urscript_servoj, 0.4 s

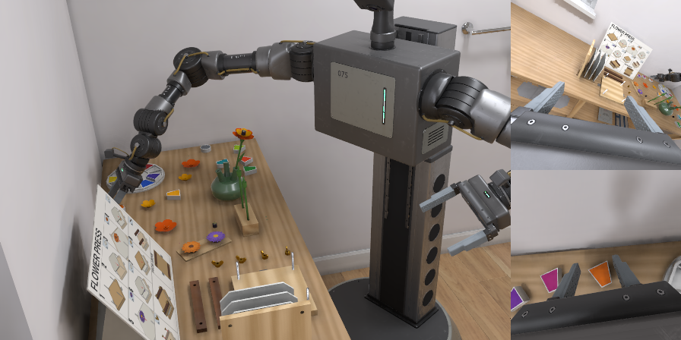R joints 85 62 -114 82 -30 -25 -53, 632 -578 50, 59 -24 -77, -38 -92 0, 59. L joints -40 63 68 137 -58 11 -77, 395 419 296, 74 -51 -44, -45 -86 24, 110. Torso joints 674. Base. Camera 1270 925 962, -56 -68 -47, -75 66 -6
servoj([1.4788, 1.0852, -1.9909, 1.4365, -0.5320, -0.4342, -0.9291]) # right
rq_move(118) # right
servoj([-0.6906, 1.0981, 1.1793, 2.3964, -1.0061, 0.1946, -1.3380]) # left
rq_move(0) # left
set_torso([0.674])
set_base([0.000, 0.000, 0.0000])

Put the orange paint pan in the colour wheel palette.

servoj([1.4667, 1.0835, -1.9893, 1.4371, -0.5195, -0.4489, -0.9171]) # right
set_base([0.000, 0.000, 0.0002])
